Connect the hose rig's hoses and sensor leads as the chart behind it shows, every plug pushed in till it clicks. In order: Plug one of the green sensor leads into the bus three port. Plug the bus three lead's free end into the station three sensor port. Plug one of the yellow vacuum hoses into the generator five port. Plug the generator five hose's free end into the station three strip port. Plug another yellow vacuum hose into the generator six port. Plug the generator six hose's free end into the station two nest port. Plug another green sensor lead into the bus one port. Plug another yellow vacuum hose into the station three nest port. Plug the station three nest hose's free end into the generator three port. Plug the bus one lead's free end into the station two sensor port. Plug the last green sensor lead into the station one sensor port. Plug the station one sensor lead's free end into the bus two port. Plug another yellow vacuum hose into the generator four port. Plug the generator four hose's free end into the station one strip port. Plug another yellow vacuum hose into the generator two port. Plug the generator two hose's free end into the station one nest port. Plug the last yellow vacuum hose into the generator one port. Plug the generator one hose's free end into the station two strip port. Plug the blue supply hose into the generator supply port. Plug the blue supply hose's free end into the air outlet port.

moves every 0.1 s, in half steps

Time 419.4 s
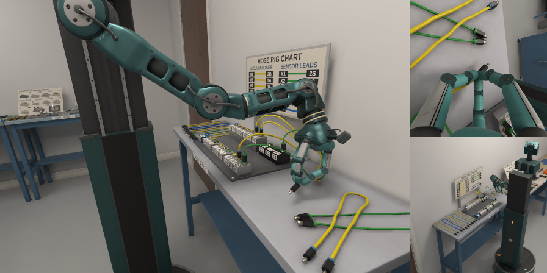C518 R559573374458584465413473540002t500490651i506503650m490506652e503521393

R500496500
hold
hold
R499488498507504500500
R499476498517508497500
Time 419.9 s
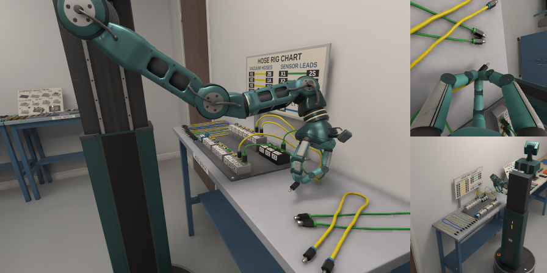C518 R559571374457585468413471541002t500490651i506503650m490506652e503521392

R497468495523508495500
R491466494527510495500
R489466493531512493500
R487468491533512489500m506497497
R485470491533510489500
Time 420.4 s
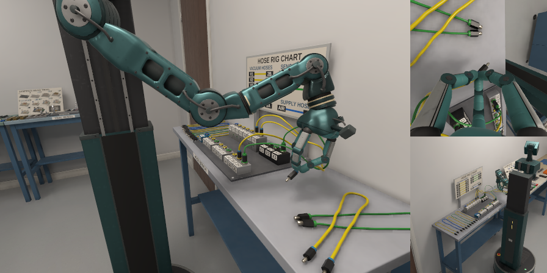C518 R557563373463593496415468541002t500490651i506503650m490506651e501524384

R482470490533508489500
R482472490535506488500
R482472490534506486500
R482472490533506484500
R482472490533504484500
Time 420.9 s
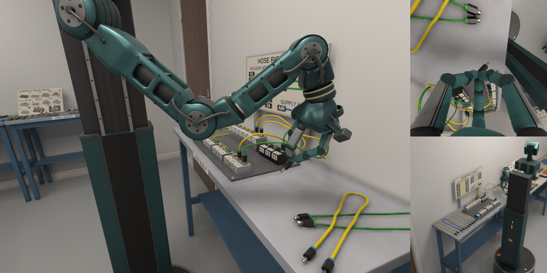C518 R553556372475594524413468536002t500490651i506503650m490506651e496529374

R480474491532502483500
R480474491532502480500
R480474491532500480500
R479472489529498479500
R479472489528496478500
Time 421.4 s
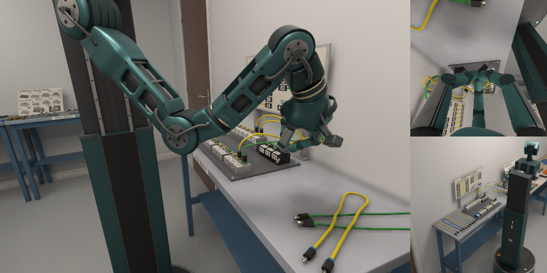C518 R548548370494585552407477527002t500490651i506503650m490506651e488534365

R478470490527494476500
R478468490526492474500
R475466490524490474500
R475464490519490474500
R473466491517490475500
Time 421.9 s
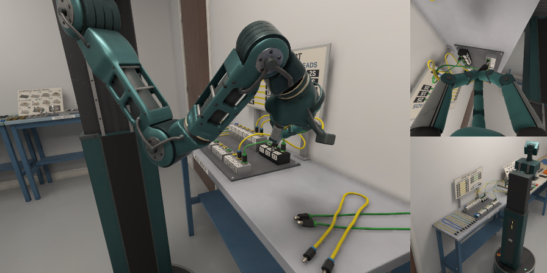C518 R542538368508572568401495516002t500490651i506503650m490506651e478538359

R476466491515490479500
R479470492511492484500
R488482496505494490500
hold
hold
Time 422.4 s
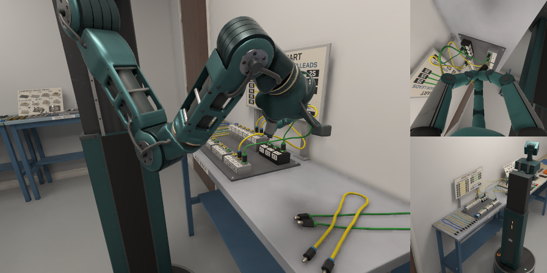C518 R539533366512567573401505511002t500490651i506503650m490506651e475539356

hold
hold
hold
B499500500
B496500500
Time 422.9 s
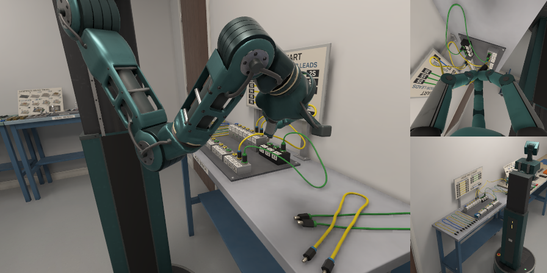C518 R539533367512567574401505511002t500490651i506503650m490506651e475539356

B493500499
B492500499
B491500499
B491500499
B491500499
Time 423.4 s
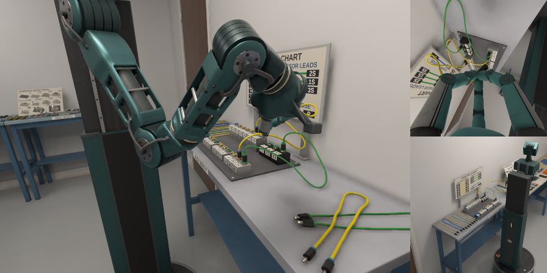C518 R537533371512567573401505511002t500490651i506503650m490506651e473539360

B493500499
B495500499
hold
hold
hold
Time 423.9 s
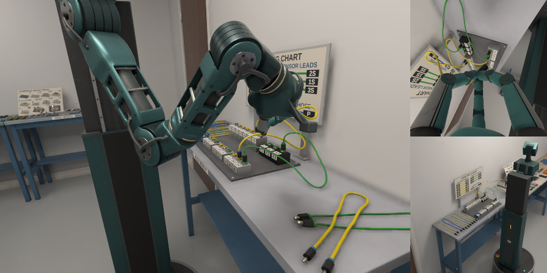C518 R536533372512567573401505511002t500490651i506503650m490506651e472539362

R492500529498492504500
R484500562494484506500
R480498588491480508500
R476498597491476508500
R474498601493476507500
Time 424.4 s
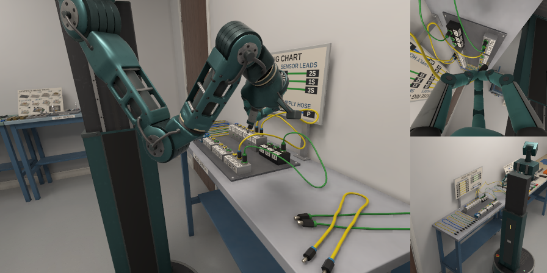C518 R531533391496572570400500495002t500490651i506503650m490506651e475540369

R472500602493476504500
R469500602496478500500
R469498602496480498500
R469498602499484494500
R467500603499486491500
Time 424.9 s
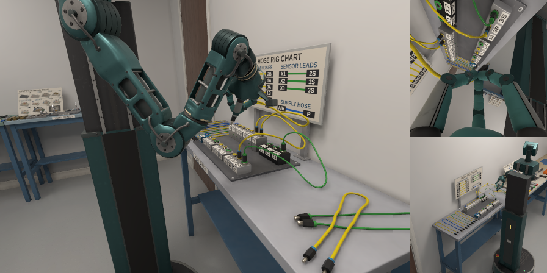C518 R523533419485575565403501477002t500490651i506503650m491505651e476543382

R466500601500490488500
R466500601501494483500
R466500601502498480500t500505498i497498498m506496497
R465506599503500479500t500506498i496498498m508496496
R469530590504504476500t500505498m507496496
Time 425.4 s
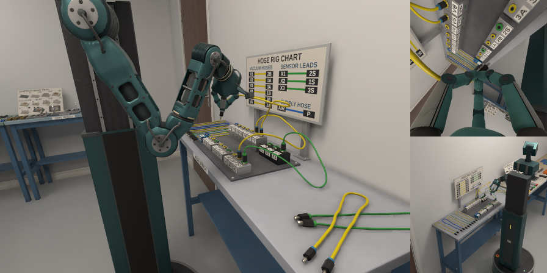C518 R514535446496576564405517474001t500491652i506503650m491505652e466547396

R474556575506508475500t500506497i495497497m508495495
R481574545504510476500t500508496i493496496m510494494
R490584518504510476500t500509495i492495495m512493493
R498582508503510482500m511494493
R502572511503508489500t500504498i498499499m506497497
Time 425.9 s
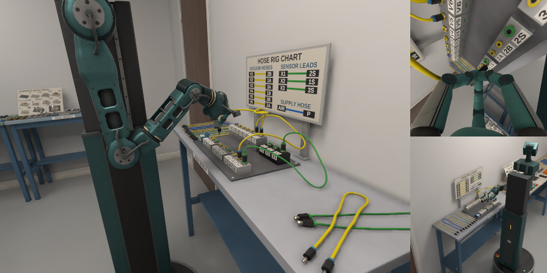C518 R511554455515574566408535482000t500491651i505503649m491505651e438554392

R504554521m505497497
R505536527
R505518520t500505498m506496497
Ri496498498m507496496
hold
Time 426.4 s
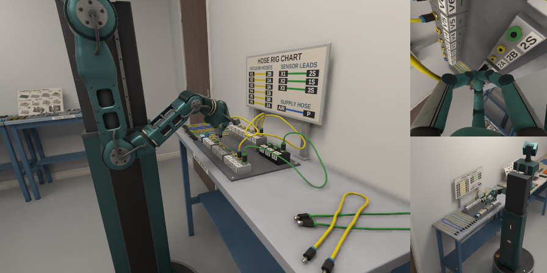C518 R513561460517573566408536483001t500491652i505503650m491505652e434554391

Rt500506497
hold
hold
hold
hold
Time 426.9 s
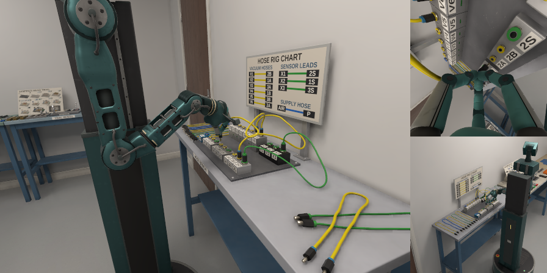C518 R513561460517573566408536483001t500491652i505503650m491505652e434554391

hold
hold
hold
hold
hold
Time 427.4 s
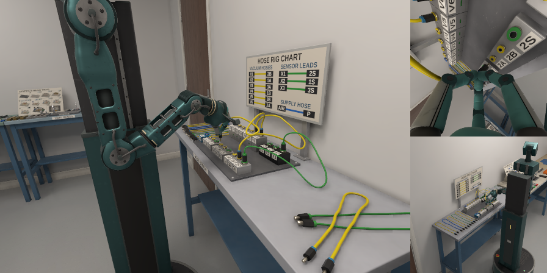C518 R512561459517573566408536483001t500491652i505503650m491505652e434554391

R499510498503504493500
R498516497507506489500
R498516497505504492500i496497497m508495495
R499510498i496498498m507496496
R500508500
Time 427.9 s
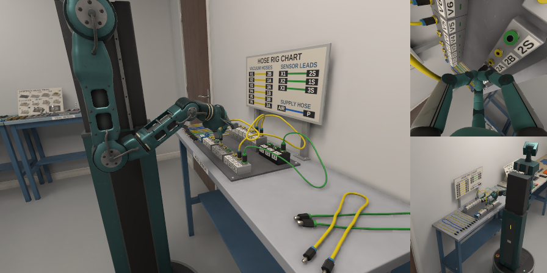C518 R512563459522570567410542486000t500491652i505503650m491505652e430554388

R500508500
R500510500
R500510500
R499510498
R499510498t500504498i498499499m506497497
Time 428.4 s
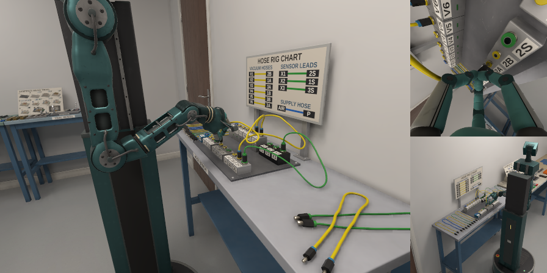C518 R512566459522570568410542487001t500491652i505503650m491505652e429554388

R500514500
R500516500t500505498
R500518500i496498497m507496496
R502516499i498499499m505497497
R500514500t500504498
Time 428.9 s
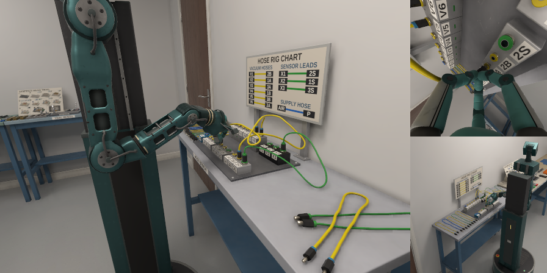C518 R512568459523570568410542487001t500491652i506503650m491505651e428554387

hold
hold
hold
R500502500
R500498500497500502500
R501496502486500504500t500502499i500500499m503498499
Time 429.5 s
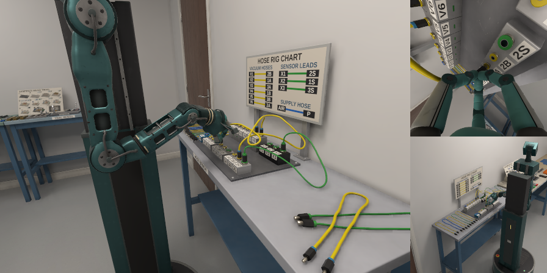C518 R512568459522571567410541486001t500491652i506503650m491505651e428554388

R502494503474498507500t500497500i504502501m499501500
R501494506466498510500t500494500i507504502m496502501
R503494508467500511500t500494501m495503501
R504492510467500511500t500495501m496502501
R504492510467498511500t500496501i502501501
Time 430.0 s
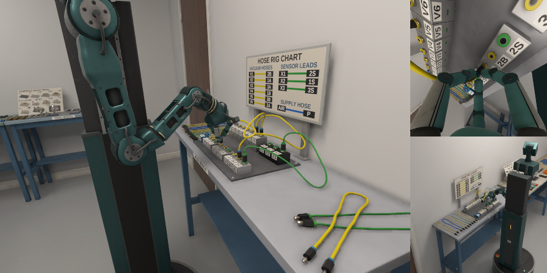C518 R513567460514589543407527475013t500484652i512507652m487508652e441553396

R502490511466496510500
R502492511466498510500
R502492511467498511500
R502494511467498511500t500502500i498499500m502499500
R503494508466498510500t500505500i496498500m504498500
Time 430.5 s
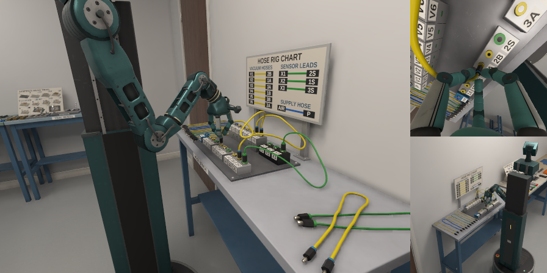C518 R513565461505599514406509468013t500484653i512507653m487507652e454549410

R501496506469498510500t500505500
R500498504481498507500t500504498i495497497m505497497
Rt500513493i484491490m516491490
R499502498t500503499i498499499m503498499
R499504498t500508497i494497497m509495495
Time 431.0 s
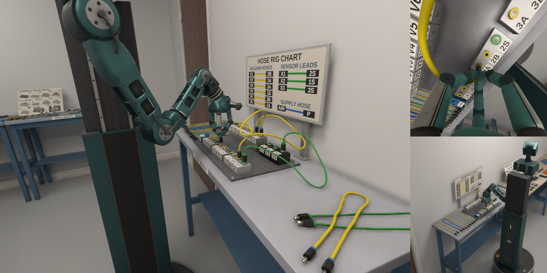C518 R513565462501600502406501466002t500488652i506503650m491505652e459546416

R499506498t500515493i486492491m517490489
R500510500t500518490i482490487m521488485
R500516500t500515491i485491489m518489487
R499522498t500513493i487493492m516491490
R498526497t500512494i489493493m514492491
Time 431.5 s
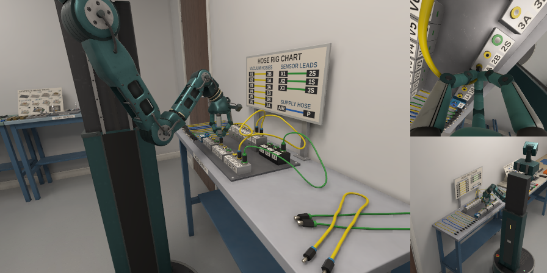C518 R513566462501600503406502466000t500489651i505503649m493504651e458546416

R498532497m515492491
R498534497t500513493i488493492m515491490
R499530498
R498530497
Rt500515492i485491490m518489488
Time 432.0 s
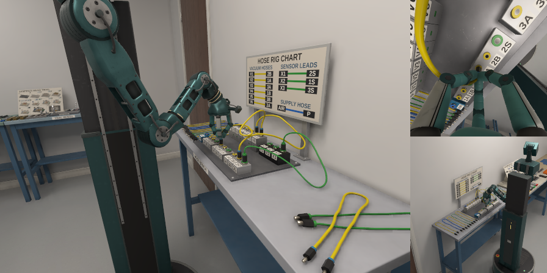C518 R513568461502600503406503466000t500489651i505503649m493504650e457547414

R498528497t500518490i482489487m521488485
Rt500519489i480489486m523487483
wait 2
R500512500t500520489i480488485
R501498502
R502494503t500514493i486492491m516491489
R500494500t500502498i499500499m503498497
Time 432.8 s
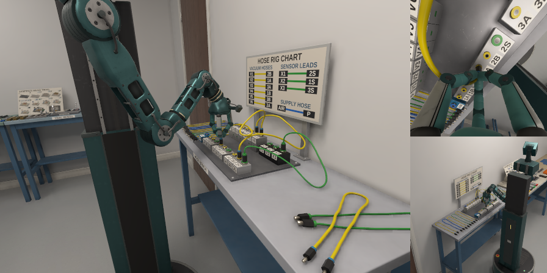C518 R513567462500600502406501466000t500489651i505503649m493504651e458547416

R497486492t500494501i509505503m493504501
R496476486t500493501i511506503m492504501
R497462480503500498500t500494501m493504502
R497452476508500497500m497502501
R495440470515500498500i501501500
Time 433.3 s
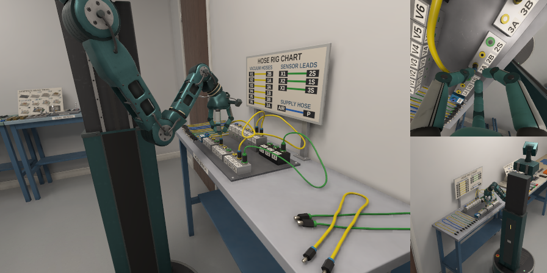C518 R512559458502600505406503466019t500481653i515509652m484509652e459546415

R494432468520500497500t500501500
R493430466520500497500
R495434470518498498500
R497458480
R499486494503500501500
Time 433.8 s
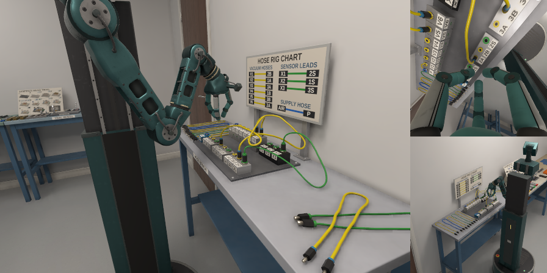C518 R511543451504598521406511467019t500482653i515509652m485509652e464545413

hold
hold
hold
B508500500
B523500500
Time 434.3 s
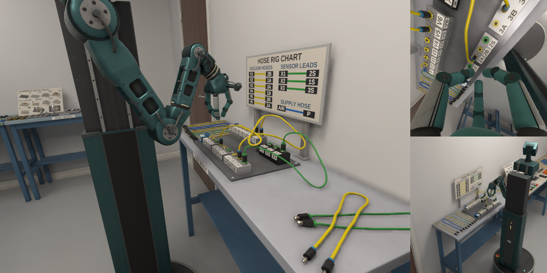C518 R511543450504598520406511467019t500482653i515509652m485509652e465545412

B539500500
B550500499
B555500499
B555500499
B549500500
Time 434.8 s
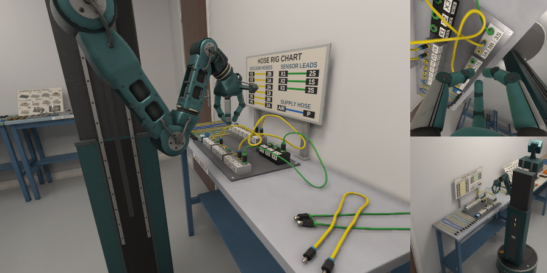C518 R520543425504598521406511467019t500482653i515509652m485509652e473545388

B538500500
B523500500
B509500502
B501500511
B499500525
